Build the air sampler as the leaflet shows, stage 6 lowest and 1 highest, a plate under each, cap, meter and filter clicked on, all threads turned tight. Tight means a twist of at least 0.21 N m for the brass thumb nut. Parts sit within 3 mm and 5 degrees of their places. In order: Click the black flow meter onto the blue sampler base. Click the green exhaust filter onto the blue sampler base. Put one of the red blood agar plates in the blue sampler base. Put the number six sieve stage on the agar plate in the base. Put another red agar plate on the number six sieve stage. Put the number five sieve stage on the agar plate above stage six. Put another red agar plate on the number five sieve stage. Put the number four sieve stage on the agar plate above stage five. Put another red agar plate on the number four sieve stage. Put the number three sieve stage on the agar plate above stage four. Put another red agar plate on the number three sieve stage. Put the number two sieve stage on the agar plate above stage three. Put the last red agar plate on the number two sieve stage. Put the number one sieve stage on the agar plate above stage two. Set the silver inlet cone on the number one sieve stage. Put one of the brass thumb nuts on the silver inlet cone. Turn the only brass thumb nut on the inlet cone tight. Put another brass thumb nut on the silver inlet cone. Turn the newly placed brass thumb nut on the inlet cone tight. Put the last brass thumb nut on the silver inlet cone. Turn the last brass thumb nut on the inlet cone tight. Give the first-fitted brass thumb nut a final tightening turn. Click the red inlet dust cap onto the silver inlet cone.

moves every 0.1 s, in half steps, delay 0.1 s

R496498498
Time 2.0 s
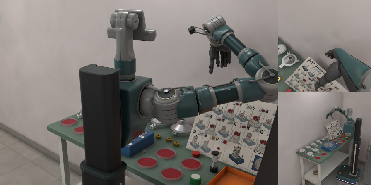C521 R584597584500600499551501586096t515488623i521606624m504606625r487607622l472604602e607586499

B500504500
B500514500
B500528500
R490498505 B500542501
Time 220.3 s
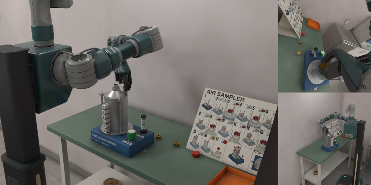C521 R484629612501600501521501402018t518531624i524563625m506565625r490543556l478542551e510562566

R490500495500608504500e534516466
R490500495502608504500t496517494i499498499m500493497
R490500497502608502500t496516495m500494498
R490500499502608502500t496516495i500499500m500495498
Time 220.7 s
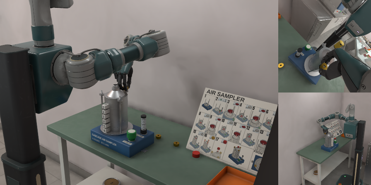C521 R484629611501600501447501415019t517529624i523561625m506564625r490543556l478542551e517565558

R490500499502608504500t498519494i500499500m500494498
R490500501502608504500t499521493i500498500e543494421
R490500501502608504500t500519493
R492500501502608502500t500519494
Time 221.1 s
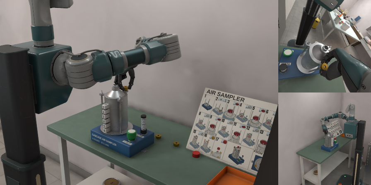C521 R484629610501600500403501477019t515529624i524561625m507565625r490543556l478542551e526565543

R492500501502608502500t500518494i499499499
R492500503502602502500
R494498502504592500500t502519494m499492497
R494498502504578500500t502513497i500499500m499494498e488432471
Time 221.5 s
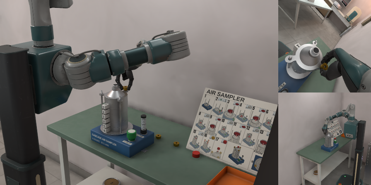C521 R483629610501600499414502550019t513529624i523561625m507566625r490543556l478542551e531559528

R494498502504546502500t500503499i500499500m500498499
Rt500499500i501500500m501500500
Rt500498500i500501500m501501500
R498498500500490500500t501499500i500503500m500502500
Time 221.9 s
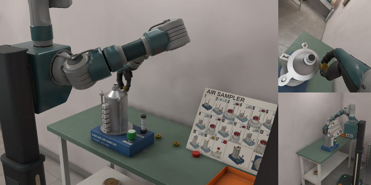C521 R483629610501600500437501578021t513528624i524561625m507566625r490543556l478542551e529549524

R498500500500460498500t500498500i500503500m500503500
R498500500500432498500t501494500i500509500m500507500r500499502l500499502
R500500500500414500500t501493500i500509500m500505500r500497503l500499504
R498500500500402500500r500498506l500499503
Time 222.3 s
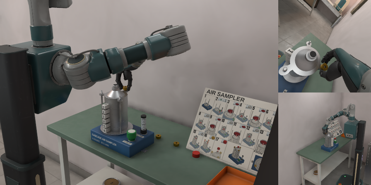C521 R483629610501600500419501559028t513525624i524566625m507570625r490543556l478541551e531556526

R496500500500394500500t501498500r500499504l501499505
R496500500500392500500
R498500498500392500500r500500502l501499504
R498500498500392498500r500500502e456506585
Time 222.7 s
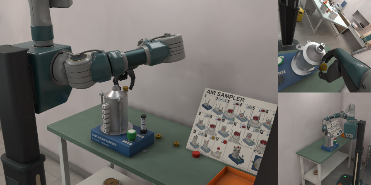C521 R483629611500600501400500499038t515520624i524573625m507573625r490540561l478540556e528565540

R498500498500394496500i500501501r500500502
R498500500500394496500r500500502l500500501
R498500500500392498500r500500502
R498502496500392498500r500500502e450470554
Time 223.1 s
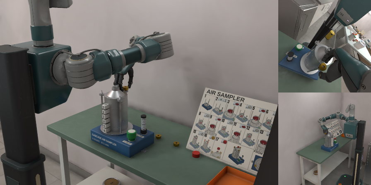C521 R483629611499600501429501430038t515520624i523573625m506572625r490540564l479539559e519566557

R497502492500392496500m501506501e447444544
R498498494502392496500m500506501e444428536
R498498500502392496500
R498500502500392498500m500500501e475462510
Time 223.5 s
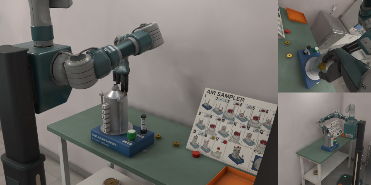C521 R483629611499600501498501400038t515520624i523573626m507573625r490540566l478539560e508556566

R498500502500392498500m500499500
R496498500500394498500m500498500
R496498500500394498500
R496500500500394500500
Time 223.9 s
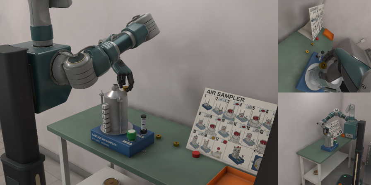C521 R483629611499600500576501435039t515520624i523573626m507574626r490540566l478539560e506549566

R496500500500394500500e523474460
R496500498500394500500e537486449
R496498498500394498500
R496498498502394498500i500499500m500499500
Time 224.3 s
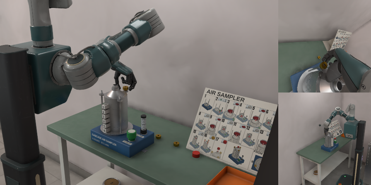C521 R483629611499600499600501507038t515520624i523573626m506573625r490540566l478539560e511545558

R496498498502420498500t500506500i500494500m500495500
R496498498500464500500t500511500m500495500
R496498500500492500500i500494500m500495500
Rt500503500i500499499m500500499
